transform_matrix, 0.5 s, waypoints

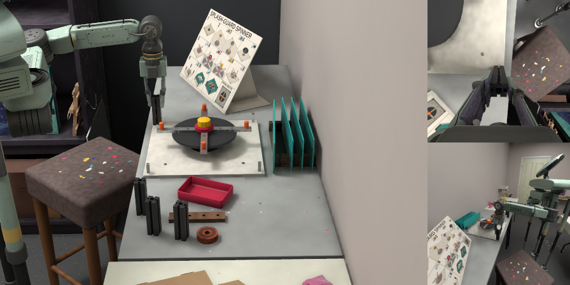R 674 194 85, 1 1 -100, -87 49 0, 27. Base. Camera -73 -1501 908, 44 77 -47, 86 -50 -2
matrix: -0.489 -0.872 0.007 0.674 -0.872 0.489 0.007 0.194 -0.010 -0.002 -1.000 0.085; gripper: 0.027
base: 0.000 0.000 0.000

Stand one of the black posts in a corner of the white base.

matrix: -0.491 -0.871 0.000 0.674 -0.871 0.491 0.005 0.194 -0.004 0.003 -1.000 0.085; gripper: 0.000
